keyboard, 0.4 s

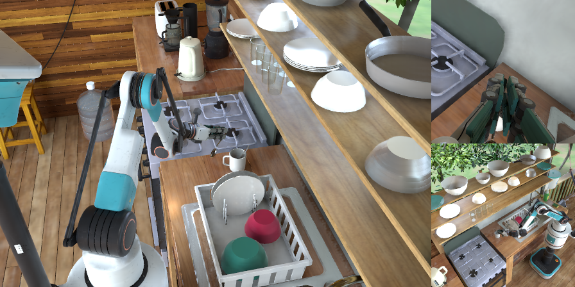R 27 1132 1491, 77 42 48, 59 -18 -79, 7. Camera 1334, 0 62 78, 100 0 0

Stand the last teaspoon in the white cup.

> d50 r28 s2 i10 e9 l8 x7
